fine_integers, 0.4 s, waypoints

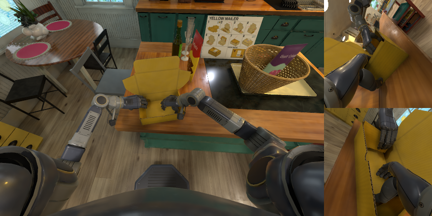R 476 -46 17, 9 -2 -100, 45 89 3, 60, tips 9 5 124, 21 79 125, 4 80 125, -13 83 122, -27 85 109. L 488 125 32, 39 -26 -88, -4 95 -30, 24, tips 13 -29 122, 21 -69 124, 4 -67 124, -12 -72 122, -28 -74 109. Base. Head 0 57. Camera 100 1 627, 54 0 -84, 0 -100 0
47597,-4627,1712,7054,29645,101,5963,924,497,12364,2072,7885,12517,363,8035,12485,-1281,8285,12196,-2722,8483,10893,48775,12519,3245,-1444,27228,-4101,2435,1285,-2893,12242,2092,-6935,12420,381,-6720,12352,-1215,-7218,12152,-2753,-7406,10933,0,0,0,-43,9973

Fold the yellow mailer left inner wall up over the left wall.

47461,-4521,542,7018,29719,363,4470,1498,1717,12436,2071,7785,12517,355,8095,12486,-1283,8342,12191,-2725,8548,10923,48610,12724,2419,-1703,28195,-3855,0,1966,-5265,11449,2016,-5227,12078,472,-4953,12095,-1218,-5865,12161,-2766,-6044,10938,-2,-4,0,-30,9949
